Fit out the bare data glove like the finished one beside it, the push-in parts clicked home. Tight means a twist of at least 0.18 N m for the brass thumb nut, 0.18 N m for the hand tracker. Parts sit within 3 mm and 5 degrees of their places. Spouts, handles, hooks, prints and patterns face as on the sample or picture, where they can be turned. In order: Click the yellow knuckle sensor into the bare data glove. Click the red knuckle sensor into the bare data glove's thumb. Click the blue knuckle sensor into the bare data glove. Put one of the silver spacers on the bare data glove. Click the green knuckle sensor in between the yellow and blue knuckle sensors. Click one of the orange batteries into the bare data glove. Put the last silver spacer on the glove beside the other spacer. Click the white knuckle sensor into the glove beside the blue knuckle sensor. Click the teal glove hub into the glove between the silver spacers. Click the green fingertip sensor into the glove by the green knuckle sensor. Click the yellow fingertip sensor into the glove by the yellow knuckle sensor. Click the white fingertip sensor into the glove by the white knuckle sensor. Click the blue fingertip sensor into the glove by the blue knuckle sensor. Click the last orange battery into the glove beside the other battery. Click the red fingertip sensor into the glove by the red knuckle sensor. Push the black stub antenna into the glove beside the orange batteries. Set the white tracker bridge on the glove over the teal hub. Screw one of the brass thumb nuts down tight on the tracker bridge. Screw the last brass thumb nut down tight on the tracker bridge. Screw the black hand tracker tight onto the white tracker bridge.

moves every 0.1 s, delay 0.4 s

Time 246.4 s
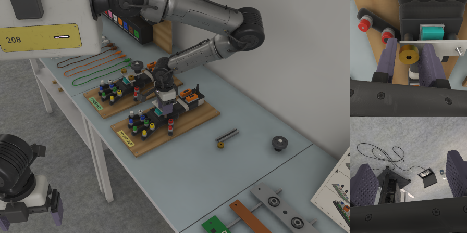C542 R425657348500600500599500510094e347620372 L489718505500600500451500587032e553623487

L500500500500438500500
L500500500500438500500
L500500500500438500500
L500500500500438500500
L500500500500438500500
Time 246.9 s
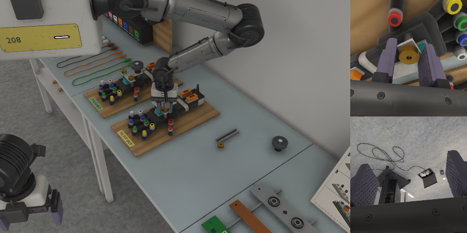C542 R425657348501600500599499510094e347620372 L489717505500600500400500498032e553622491

L500500500500438500500
L500500500500438500500e499499505
L500500500500438500500
L500500500500438500500
L500499500500439500500
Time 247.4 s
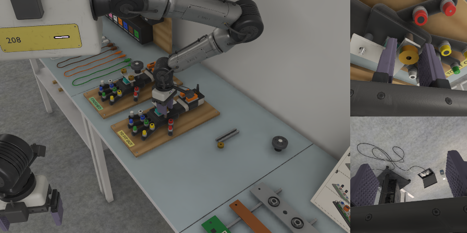C542 R425657348501600500599499510094e347620372 L489717505500600500456500410032e552620495

L500500500500438500500
L500500500500438500500
L500500500500438500500
L500500500500438500500
L500500500500438500500
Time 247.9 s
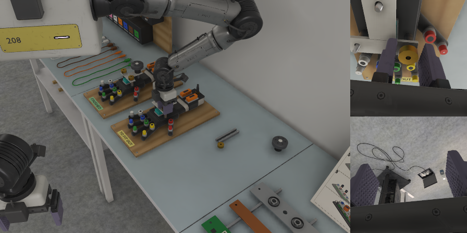C542 R425657348501600500599499510094e347620372 L489717505500600500559500419032e552619498

L500500501500438500500e498497508
L500500500500438500500
L500500499500451500500
L500500500500474500500
hold
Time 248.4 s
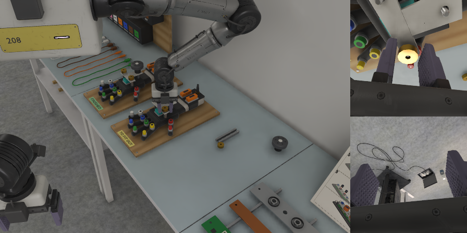C542 R425657348501600500599499510094e347620372 L489717505500600500597500526032e551617504

hold
hold
L500500500500501500468
hold
hold
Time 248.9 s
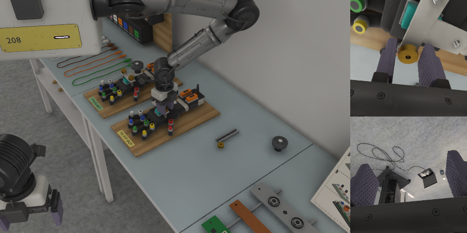C542 R425657348500600500599500510094e347620372 L489717505500600500568500573032e550616506

hold
hold
hold
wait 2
L500500501500513500500
L500500501500536500500
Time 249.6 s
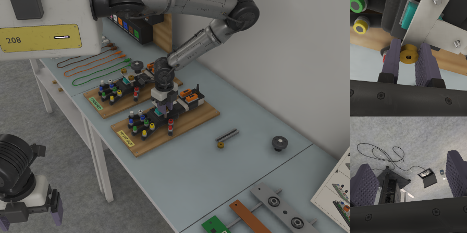C542 R425657348500600500599500510094e347620372 L489717505500600500569500573023e550616506

L500500501500554500500
L500500501500561500500
L501500501500562500500
L501500501500562500500
L501500501500562500500
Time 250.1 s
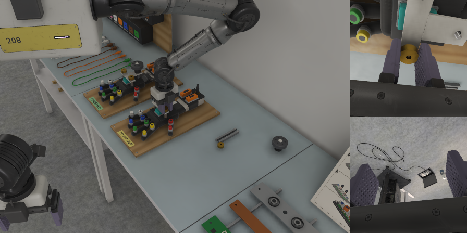C542 R425657348500600500599500510094e347620372 L489717505500600500592500538022e551617504

L501500501500562500500
L501500501500562500500
L501500501500562500500e502504488
L501500500500562500500
L501500500500562500500
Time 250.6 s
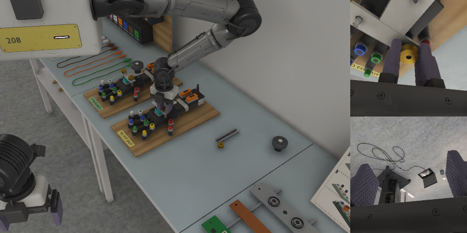C542 R425657348500600500599500510094e347620372 L489718505500600500577500436022e552619500

L501500500500562500500
L501500500500562500500
L501500500500562500500
L501500500500562500500
L501500500500562500500
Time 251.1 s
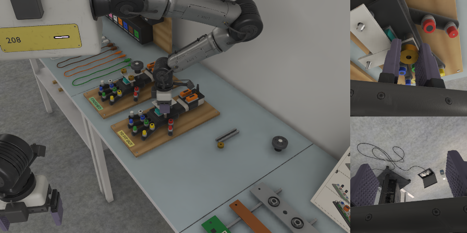C542 R425657348500600500599500510094e347620372 L489718505500600500478500402022e552620495

L501500500500562499500
L501500500500562499500
L501500500500562500500
L501500500500562500500
L501500500500562500500
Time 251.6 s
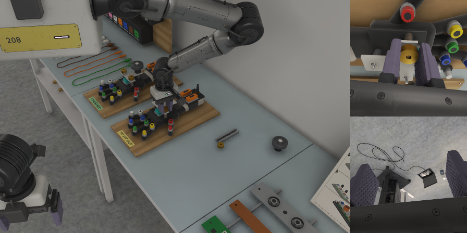C542 R425657348500600500599500510094e347620372 L489718505500600500407500464022e553621492

L500500500500562500500
L500500500500562500500e500505489
L500500500500549500500
L500500500500526500500
hold
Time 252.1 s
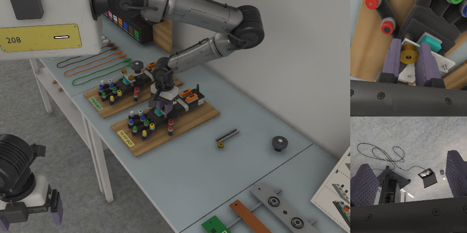C542 R425657348500600500599500510094e347620372 L489718505500600500432500574022e553623488

hold
hold
L500500500500500500510
hold
hold
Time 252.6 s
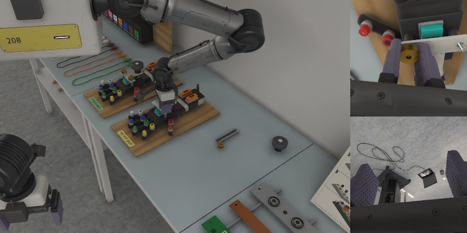C542 R425657348500600500599500510094e347620372 L489718505499600500471500596022e553624486

hold
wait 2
L500500500500487500500
L500500500500464500500
L500500500500446500500
L500500500500439500500
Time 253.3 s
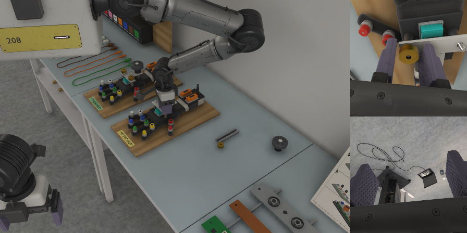C542 R425657348500600500599500510094e347620372 L489718505499600500471500596032e553624486

L500500500500438500500
L500500500500438500500
L500500500500438500500
L500500500500438500500
L500500500500438500500
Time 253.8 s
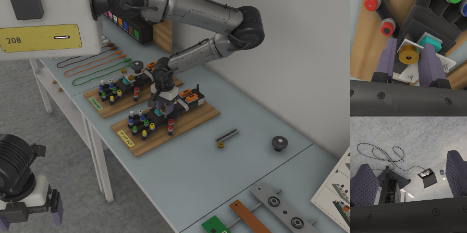C542 R425657348501600500599500510094e347620372 L489718505500600500413500550032e553623488

L500500500500438500500
L500500500500438500500
L500500500500438500500
L500500500500438500500
L500500500500438500500
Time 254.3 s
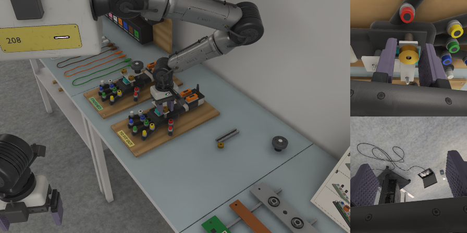C542 R425657348501600500599499510094e347620372 L489718505500600500422500437032e553621493

L500500500500438500500e499498504
L500500500500438500500
L500500500500438500500
L500500501500438500500
L500500500500438500500
